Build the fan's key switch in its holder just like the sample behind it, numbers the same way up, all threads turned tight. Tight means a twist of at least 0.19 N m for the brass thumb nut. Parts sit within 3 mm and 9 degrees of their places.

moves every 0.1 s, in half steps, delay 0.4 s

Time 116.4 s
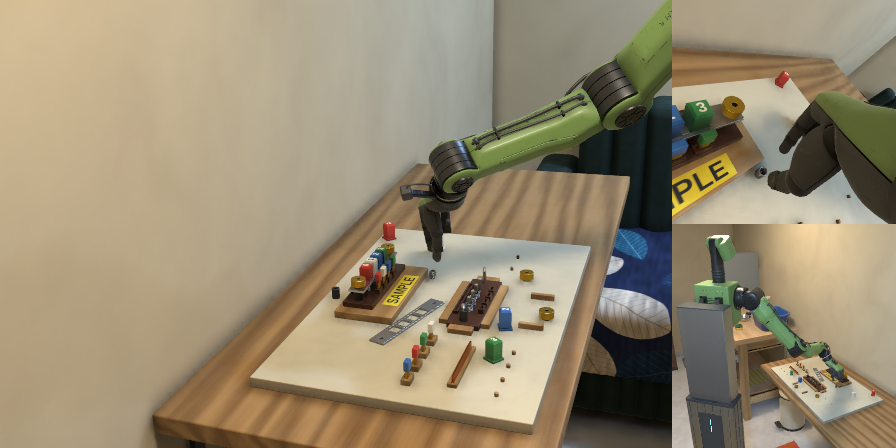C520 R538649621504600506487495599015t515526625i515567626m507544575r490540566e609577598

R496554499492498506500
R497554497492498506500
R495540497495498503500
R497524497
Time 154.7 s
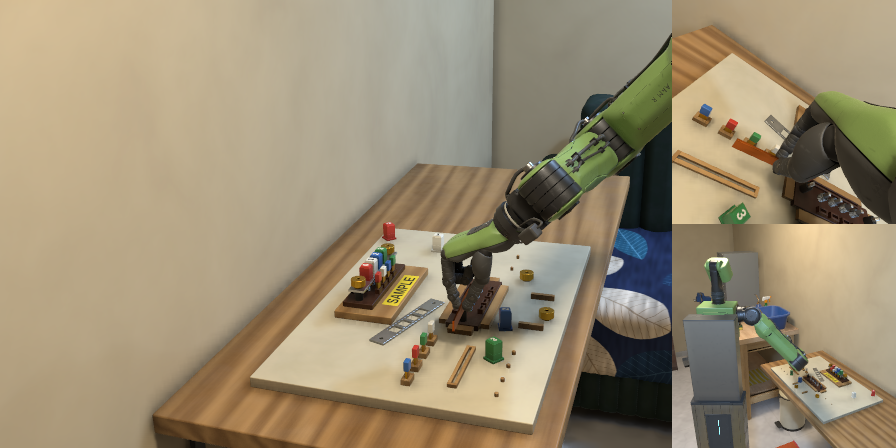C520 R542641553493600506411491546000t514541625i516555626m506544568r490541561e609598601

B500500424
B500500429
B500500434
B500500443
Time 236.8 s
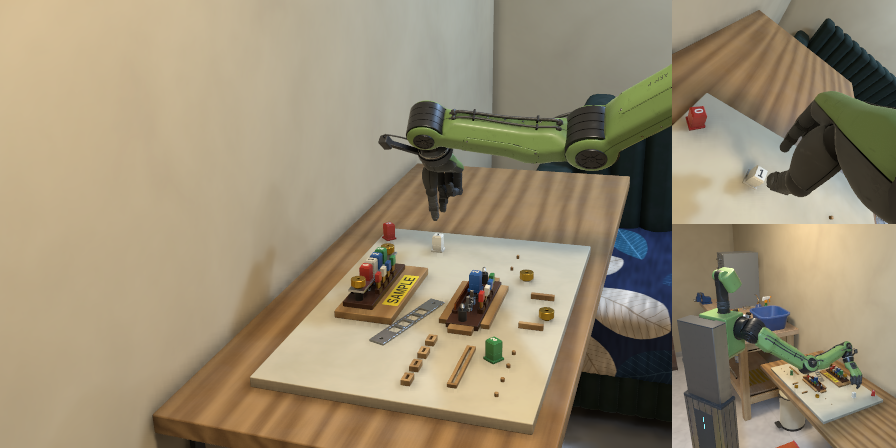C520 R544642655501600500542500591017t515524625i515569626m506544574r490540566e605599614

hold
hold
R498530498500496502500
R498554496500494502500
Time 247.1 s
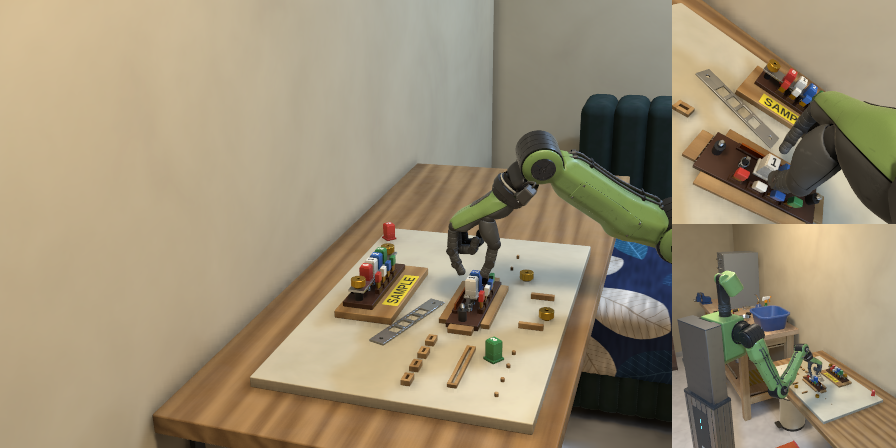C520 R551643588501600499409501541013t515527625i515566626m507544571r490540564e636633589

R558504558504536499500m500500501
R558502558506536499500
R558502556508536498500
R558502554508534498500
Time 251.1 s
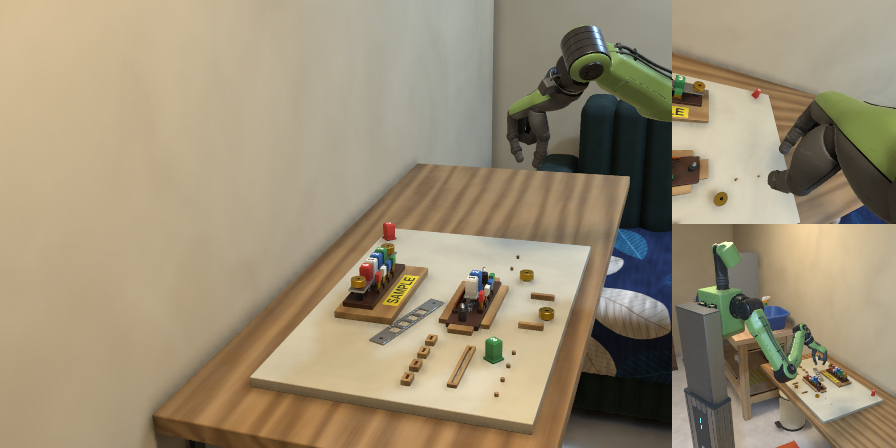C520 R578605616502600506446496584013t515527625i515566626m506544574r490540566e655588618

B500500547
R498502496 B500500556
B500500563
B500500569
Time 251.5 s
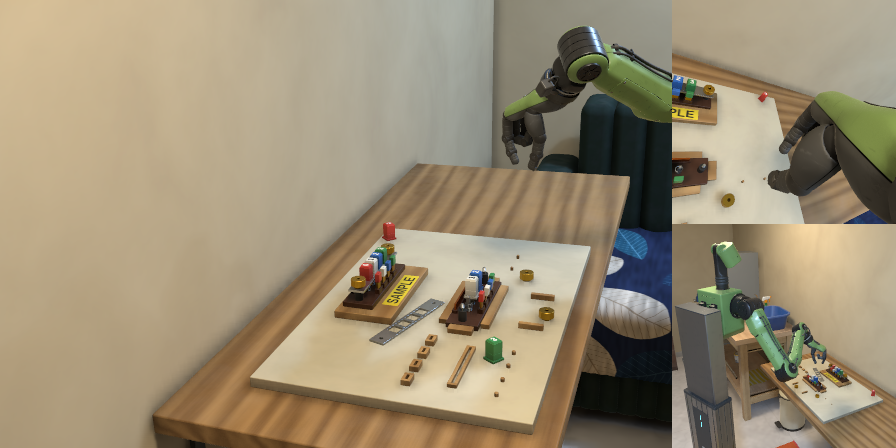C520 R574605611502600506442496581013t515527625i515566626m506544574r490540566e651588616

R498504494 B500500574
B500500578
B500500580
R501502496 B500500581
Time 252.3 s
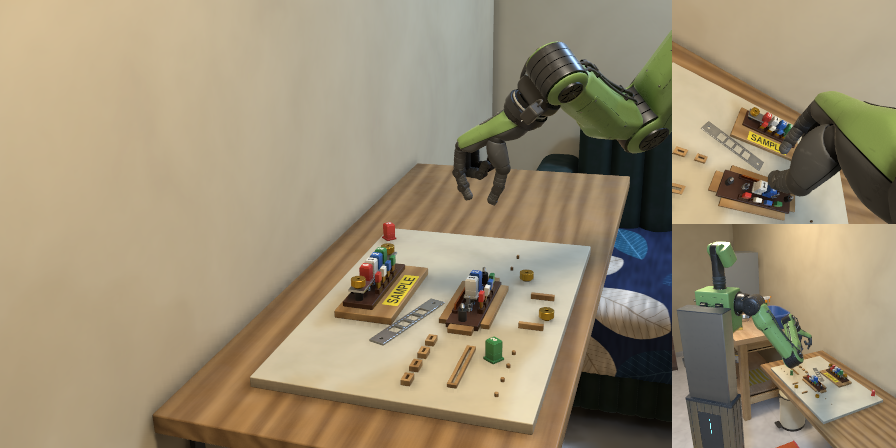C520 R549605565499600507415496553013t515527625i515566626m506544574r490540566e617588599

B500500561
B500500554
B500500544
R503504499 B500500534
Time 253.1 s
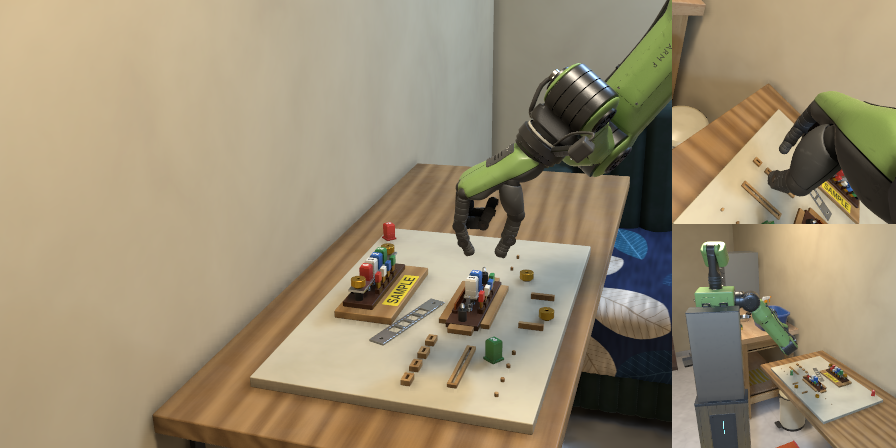C520 R543605512497600506401496516013t515527625i515566626m506544574r490540566e593588570

hold
hold
hold
R505526517500512497500t500498500i500503500
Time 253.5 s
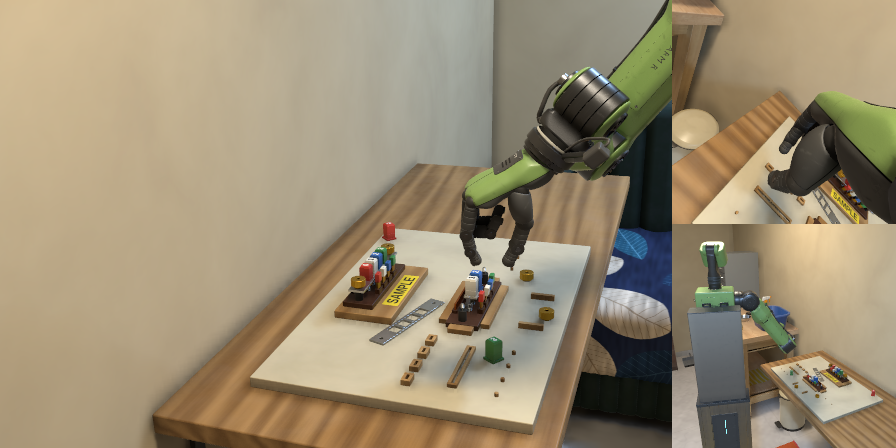C520 R544605506496600506401496512013t515527625i515566626m506544574r490540566e591588566

R508550538502526494500
R509560549502532494500
R509560549502532494500
R509560549502534494500
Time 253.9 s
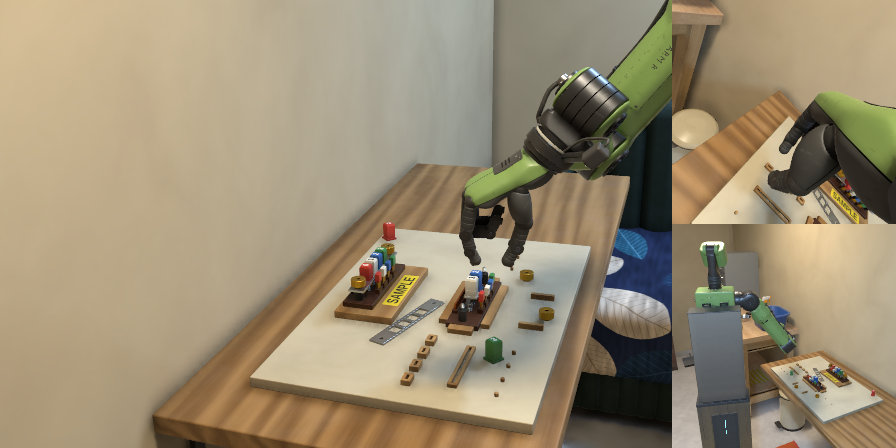C520 R544606507497600506401496513013t515527625i515567626m506544574r490540566e591588567

R511558547504534495500
R512556546503534497500
R510554544504534498500
R510554544503534500500
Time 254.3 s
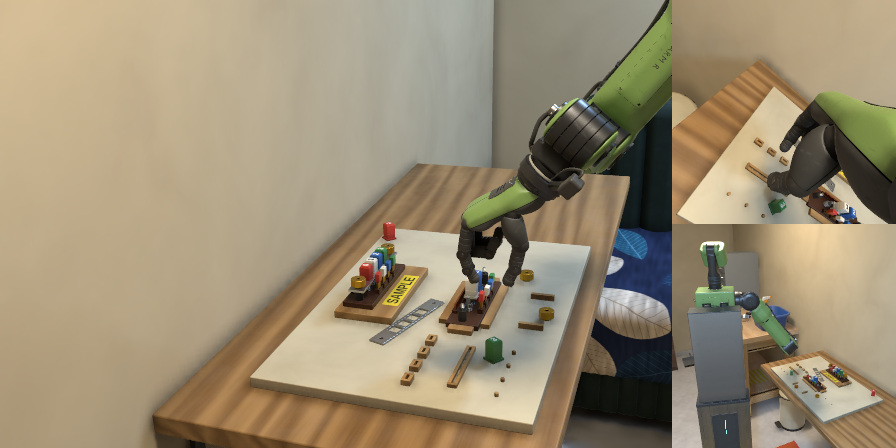C520 R546618518503600507406500535017t515525625i516569626m506544574r490540566e595587572

R510552544504534501500
R512552543504534501500
R513550541504532501500
R513548541505532504500
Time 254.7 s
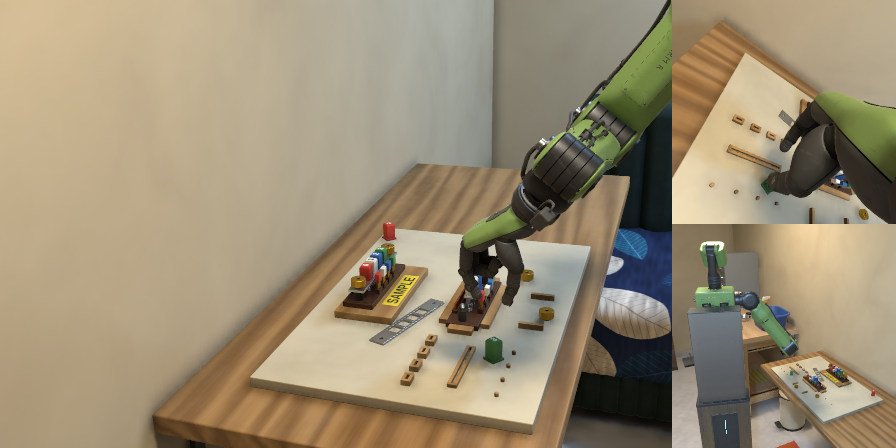C520 R548629528507599508419501558017t515525625i516569626m506544574r490540566e598587576

R513544538505530504500
R508528522503518503500
R503512505
hold
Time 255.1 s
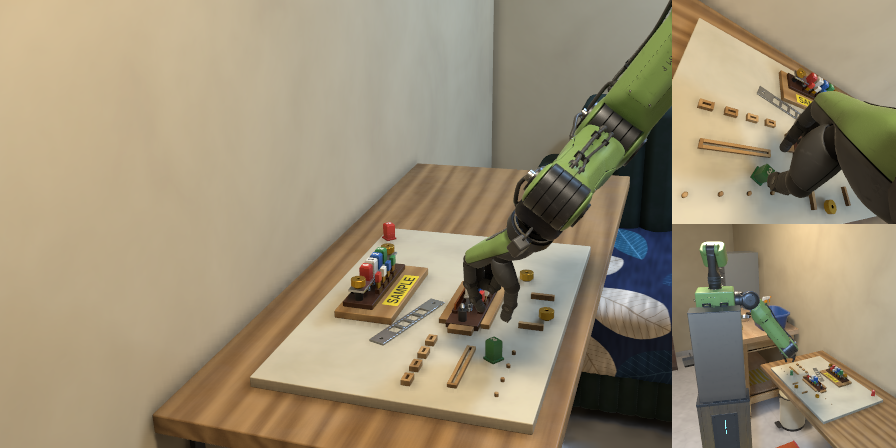C520 R550640538508599509435499576017t515525625i516569626m506544574r490540566e601588577

hold
hold
hold
R499504494
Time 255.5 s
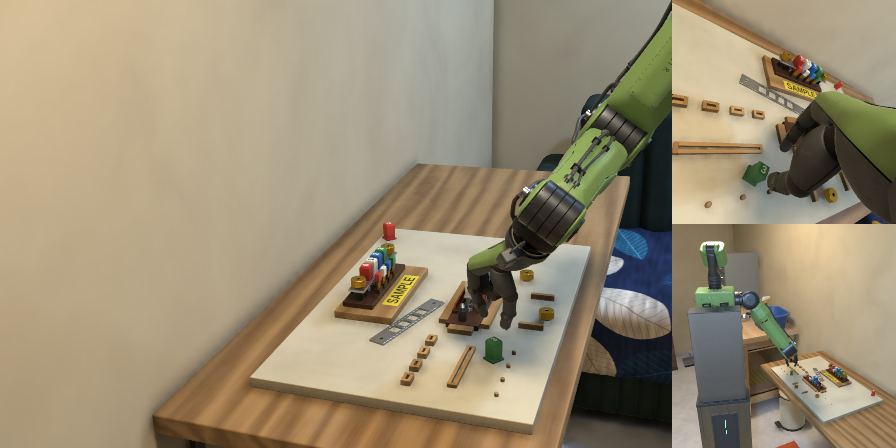C520 R552644543508599510444496583017t515525625i516569626m506544574r490540566e603588578

R501504493
hold
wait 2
R503528500498502499500
R503552500495502496500
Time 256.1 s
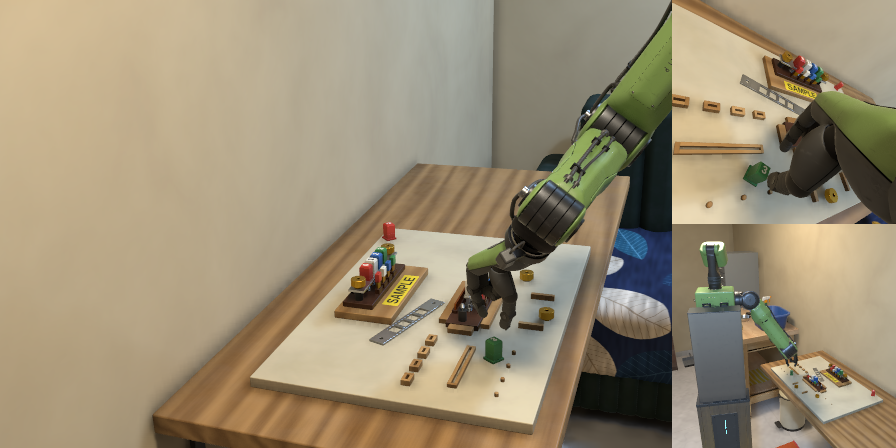C520 R551644542508599510444497583017t515525625i516569626m506544574r490540566e603588578

R504554498495502496500
R503540497497502497500
R503524497498500499500
hold
hold
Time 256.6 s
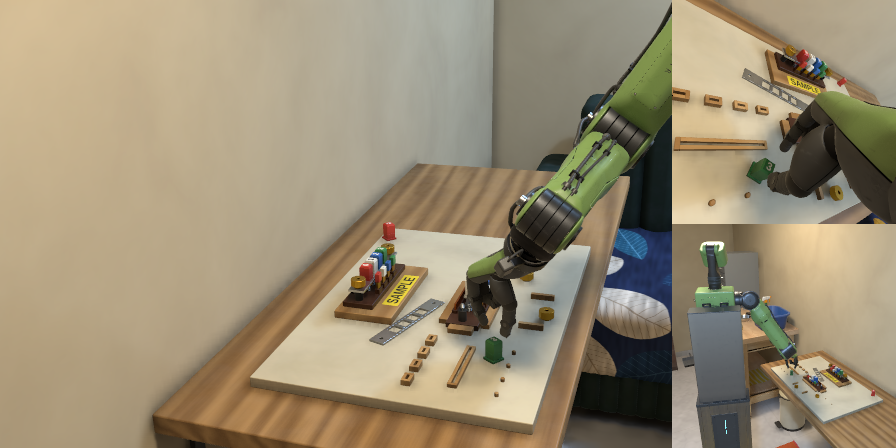C520 R552649543510599508445499583017t515525625i516569626m506544574r490540566e604589577

R501504496
Rt500505500i499495500
Rt500506500i500494500
Rt500506500i500494500
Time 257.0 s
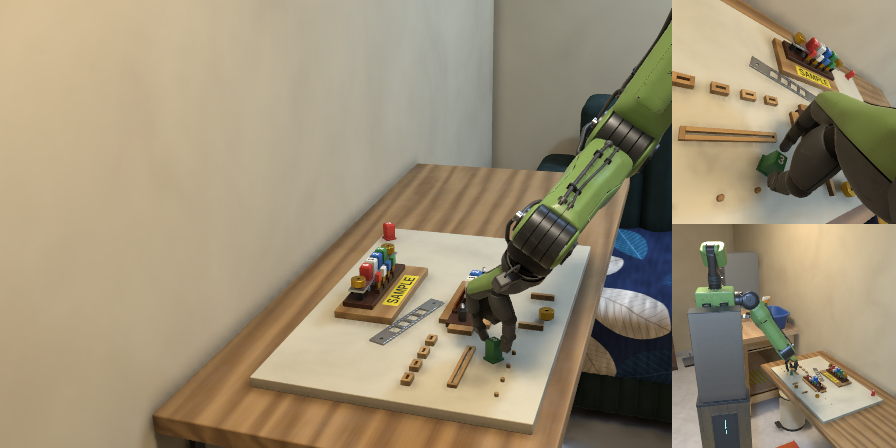C520 R552654543511599506445501584017t515525625i516569626m506544574r490540566e605591576

Rt500505500i501493500
Rt500505500i500494500
Rt500502500
Rt500504498i500495498m500500499r500500499
Rt501505498i501495498m500500497r500500497
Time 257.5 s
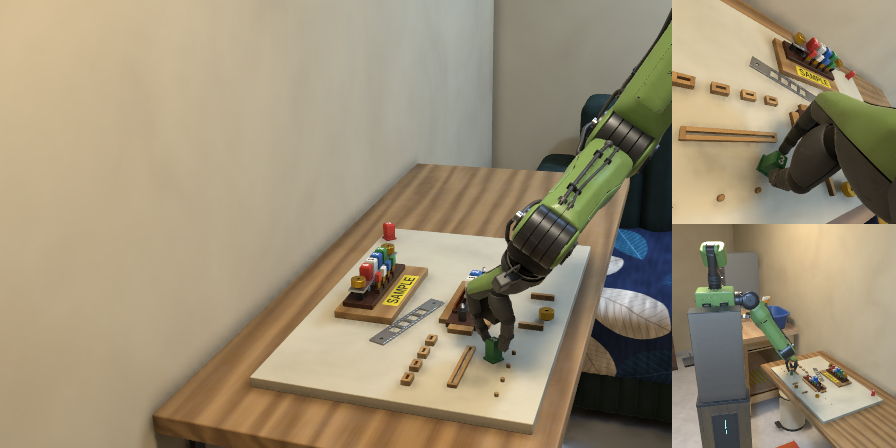C520 R552654543511599506445501584009t515530625i515564626m506544574r490540566e605591576

Rt500508498i501493498
Rt500507499m500500497r500500497
R503502497m500500497r500501498
R503494497502500501500
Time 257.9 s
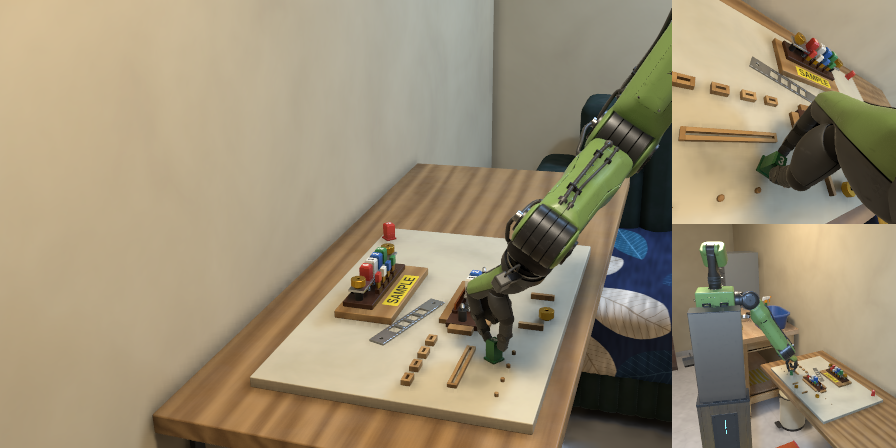C520 R552654543511599506445501584006t515531625i515561626m506544574r490540566e605591576

R501482496503500503500
R501466496505498504500
R501452496505496504500
R504444495504490508500
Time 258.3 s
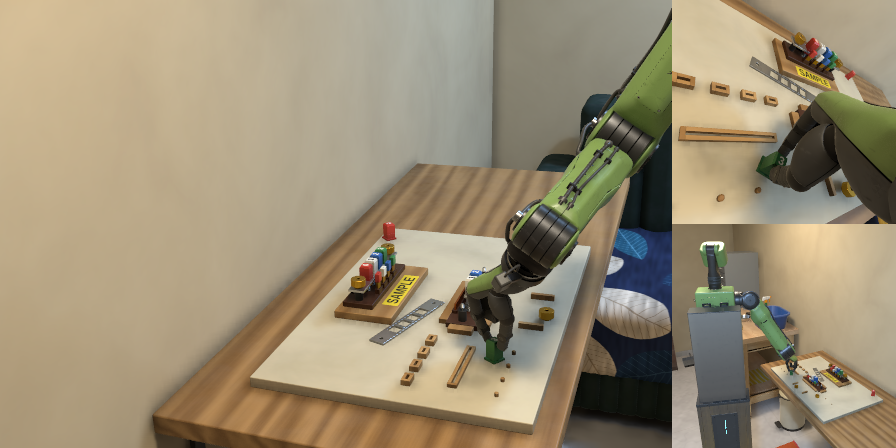C520 R552654543511599506445501584006t515532625i515561626m506544571r490541562e605591576

R505446497500486510500
R504468498499490507500
R503492497
hold
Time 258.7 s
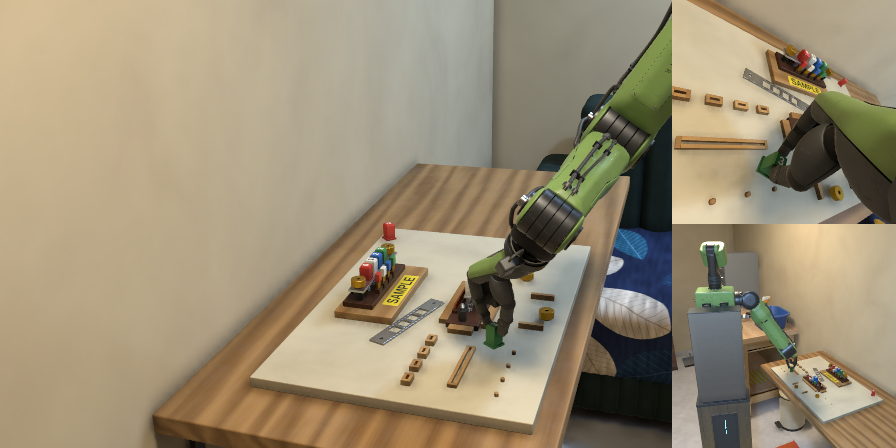C520 R552646543509599509444497583006t515532625i515560626m506544569r490541561e604589578

hold
R501504496
hold
B500500494
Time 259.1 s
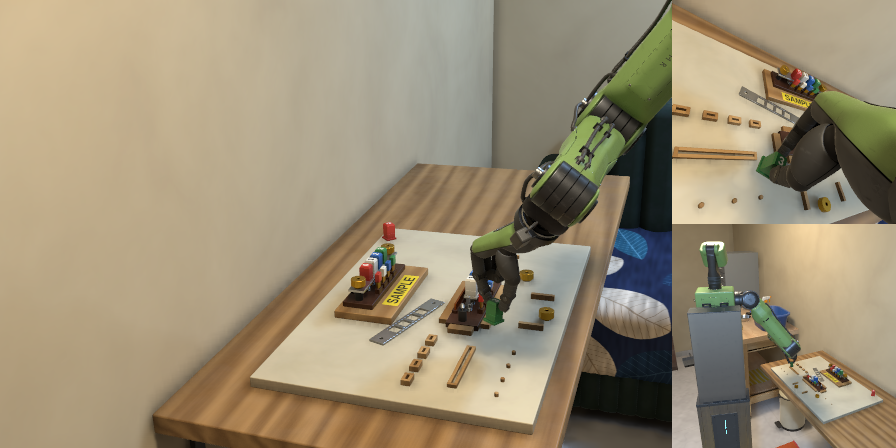C520 R552638543503600509439494579006t515532625i515560626m506544569r490541561e603585583

B500500482
B500500468
B500500456
R503506500 B500500445
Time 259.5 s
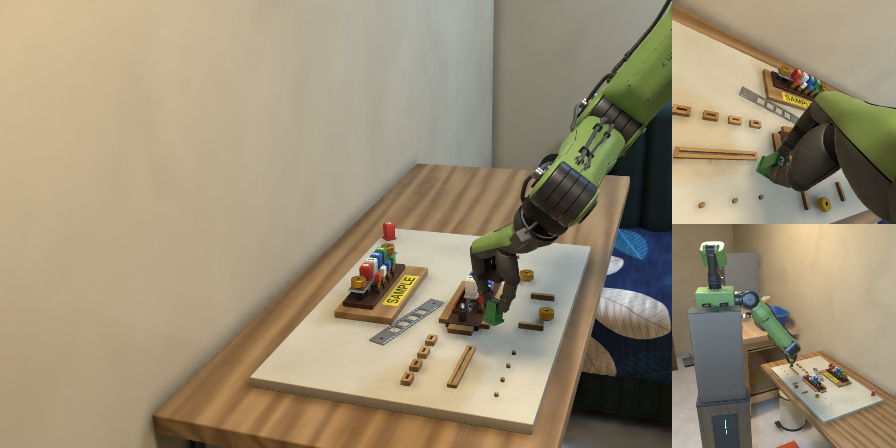C520 R552638543503600509439494579006t515532625i515560626m506544569r490541561e602585583

B500500436
B500500430
R502504496 B500500426
Rt502507498m500500499r500500499 B500500423
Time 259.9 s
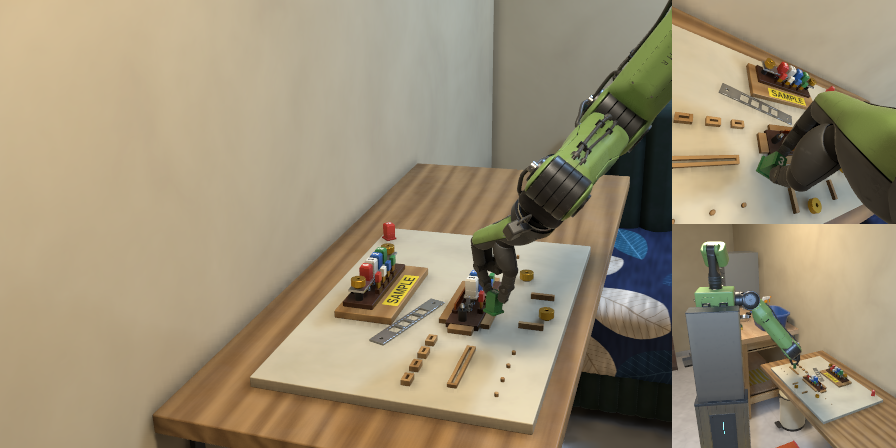C520 R554638553504600509446494584006t515532625i515560626m506544569r490541561e607585589

B500500423
B500500425
B500500430
B500500437
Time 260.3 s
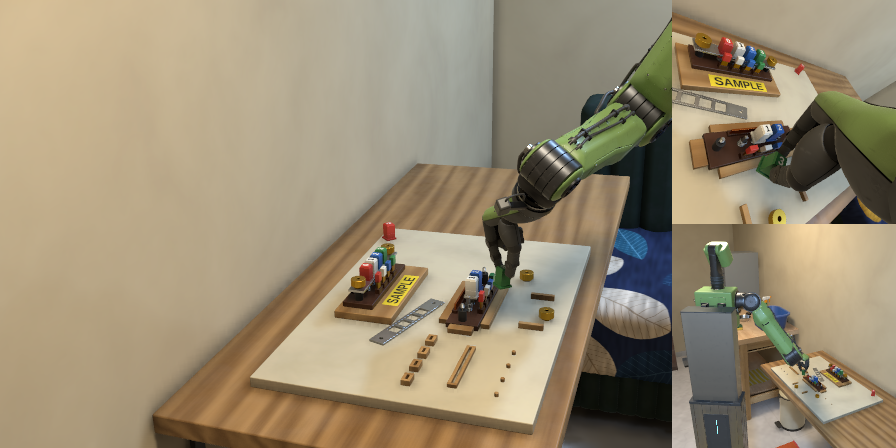C520 R562638578506600508464494593006t515532625i515560626m506544569r490541561e622585601

B500500446
B500500456
B500500468
B500500481
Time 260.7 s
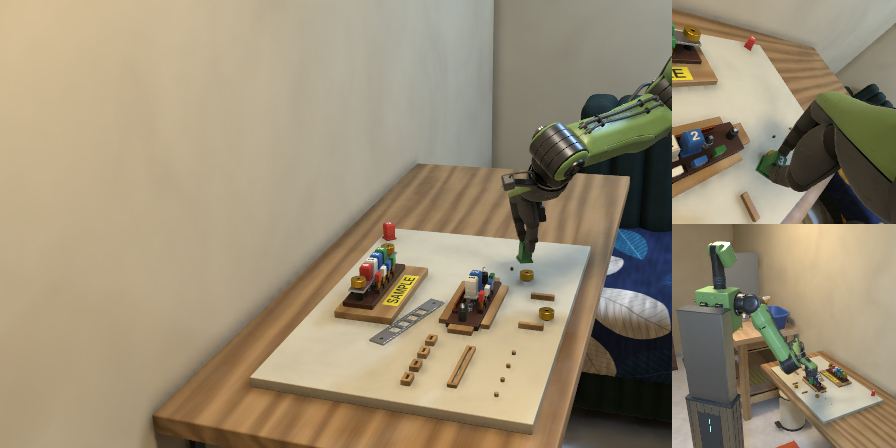C520 R577638602507600507485494599006t516532625i515561626m506544569r490541561e641585612

hold
R496502494
Rt500507498
R498504496
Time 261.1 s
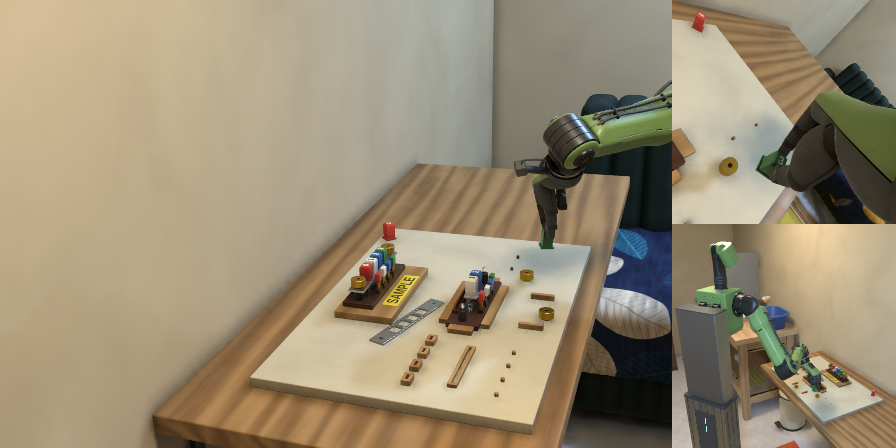C520 R589638615508600506499495600006t516532625i515561626m506544569r490541561e653585616

hold
hold
hold
R482504490496486498500
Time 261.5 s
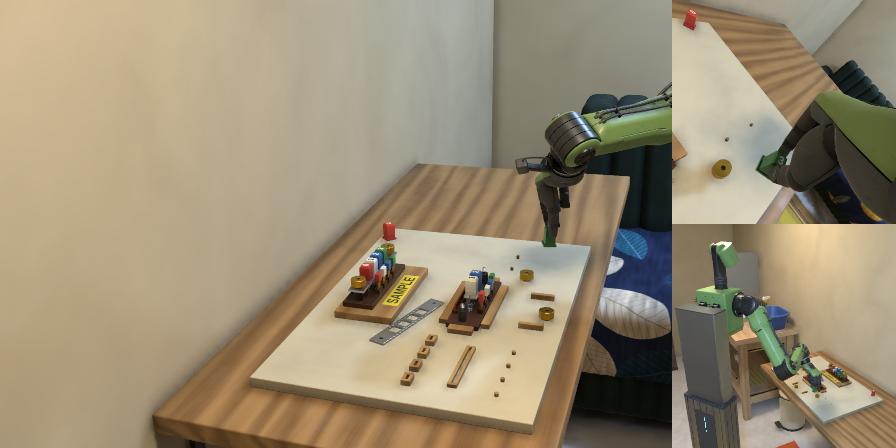C520 R589638616508600505500495600006t516532625i515561626m506544569r490541561e654585616

R466504481494470496500
R456504477492460496500
R452504475492456496500
R449502473494450496500
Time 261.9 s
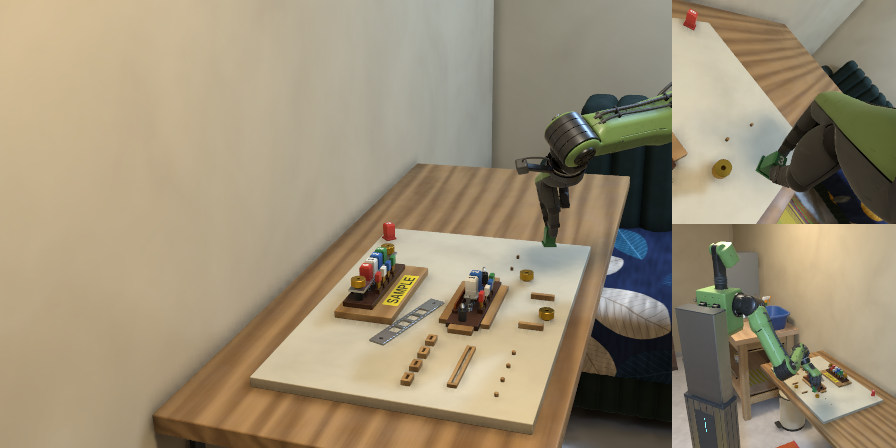C520 R589638616508600505500495600006t515532625i515561626m506544569r490541561e654585616

R445502469494444498500
R441504465496442498500
R439504465500440500500
R439502465502440500500
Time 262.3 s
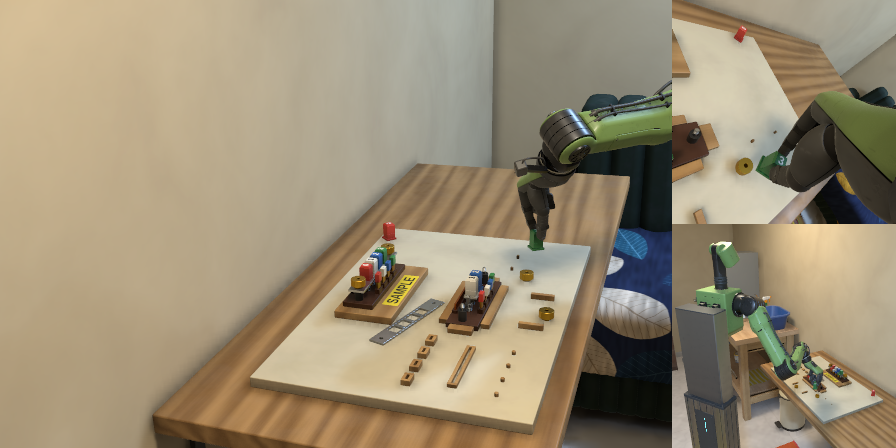C520 R581638612510599503474500596005t515532625i515561626m506544569r490541561e651586616

R441504465504442502500
R445512465506446504500
R451524469506454504500
R470534479502472502500
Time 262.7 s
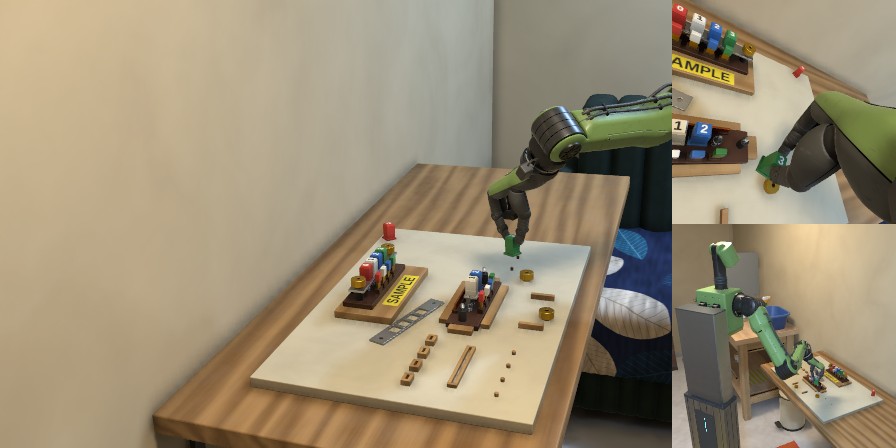C520 R569637606511599505436503577005t515532625i515561626m506544569r490541561e648587614

R488538490498488500500
R498526496
R500512496
hold
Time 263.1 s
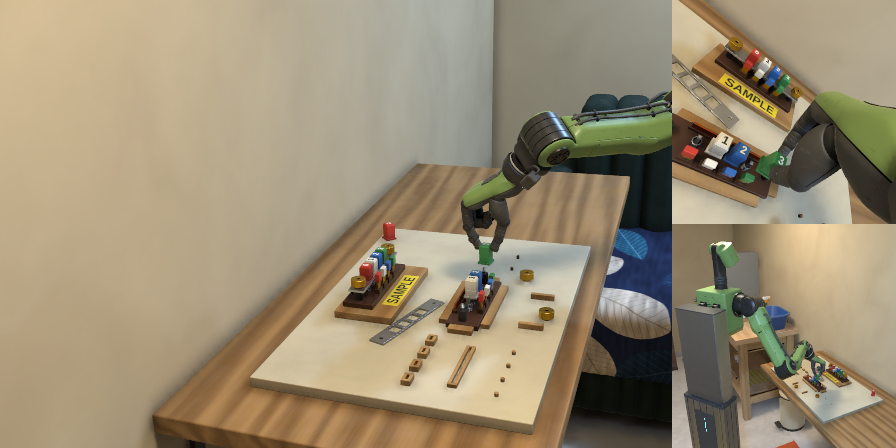C520 R557639600506599512411500546005t515532625i515561626m506544569r490541561e645590609

hold
Rt499506499i501493498
hold
R502504498
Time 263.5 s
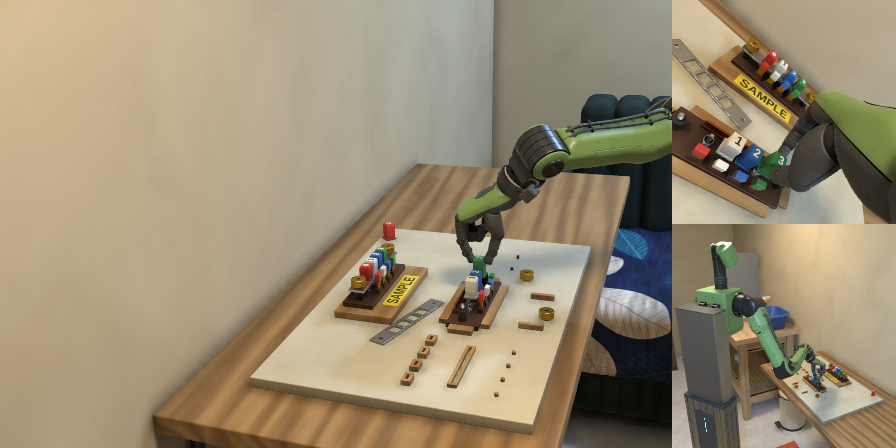C520 R555644599506599512409501541005t515532625i515561626m506544569r490541561e645592607

hold
R502504498
hold
Rt502507498
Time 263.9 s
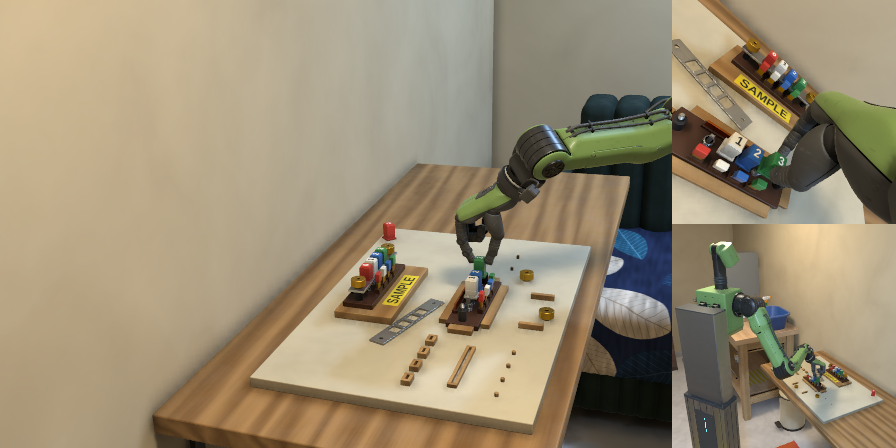C520 R555644599506599511409501541006t514531625i515560626m506544569r490541561e645592607

hold
R500506496500502500500
R498506496498504502500
R498508496
hold
